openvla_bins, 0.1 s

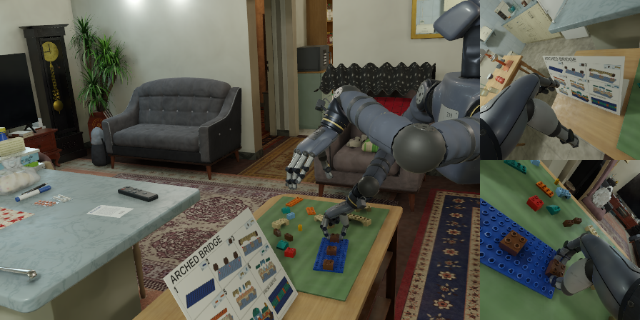R 340 274 1653, 1 95 30, -96 -8 27, 26, tips 14 24 124, 23 65 125, 6 65 125, -10 43 56, -22 42 51. L 180 48 1181, 6 95 29, 92 -16 34, 96, tips 15 12 123, 21 -106 124, 4 -106 125, -13 -107 122, -28 -104 102. Base. Camera 792, -6 -96 -29

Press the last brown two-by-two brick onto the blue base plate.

128 126 127 128 128 128 34 127 121 130 128 132 129 128 132 129 128 128 128 128 128 128 128 128 128 128 128 128 255 128 128 128 128 128 128 128 128 128 128 128 128 128 128 128 128 128 128
